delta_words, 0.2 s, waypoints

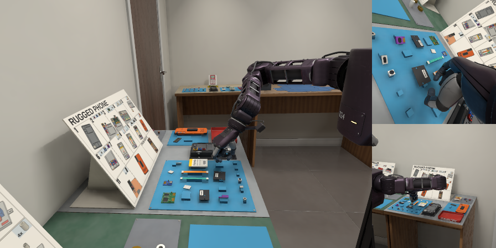R 115 369 665, 0 100 1, -94 1 -35, 9, tips 14 24 90, 15 55 91, 5 36 62, -8 34 55, -18 33 50. Base. Camera 411, -1 32 95, 100 4 0

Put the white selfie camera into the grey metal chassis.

R right 14 near 23 cw 11 close 1t500500500i500500500m500500498r500500499l501500499 B501500500
